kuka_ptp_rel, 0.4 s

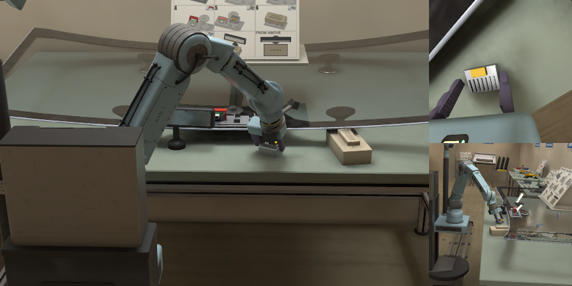R joints 64 26 17 106 -3 27 149, 437 -416 880, 40 -23 -89, -49 -87 1, 68. Torso joints 372. Base. Camera -1383 -354 1632, 92 6 -38, 6 -100 -1

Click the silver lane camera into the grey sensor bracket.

PTP_REL {A1 -0.32, A2 -0.02, A3 -0.15, A4 0.22, A5 0.01, A6 -0.25, A7 0.31}
GRIP(46.5)
